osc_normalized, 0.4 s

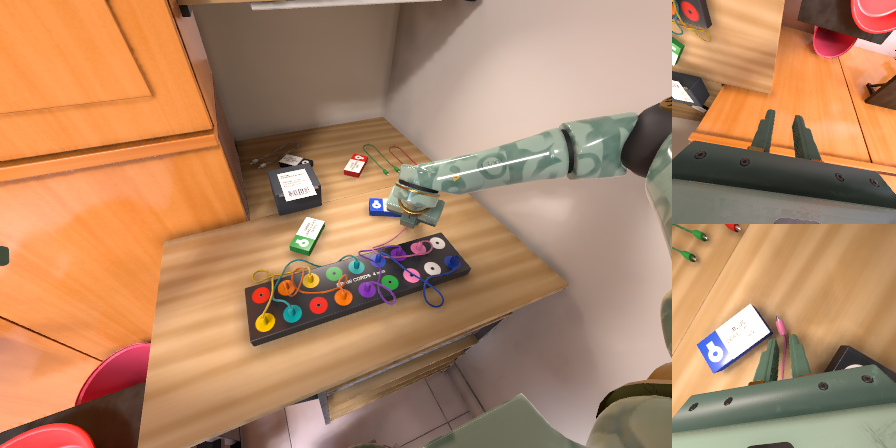R 536 -361 24, 35 -36 -86, -74 -67 -1, 16. L 452 273 266, 50 0 -87, 0 100 0, 26. Base. Head -20 47. Camera 181 -28 482, 64 -24 -73, -34 -94 0

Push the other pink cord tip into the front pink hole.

[0.003, 0.016, -0.031, 0.130, 0.115, -0.227, 0.71, 0.000, 0.000, 0.000, 0.000, 0.000, 0.000, 0.53, 0.000, 0.000, 0.000, 0.000, 0.000]
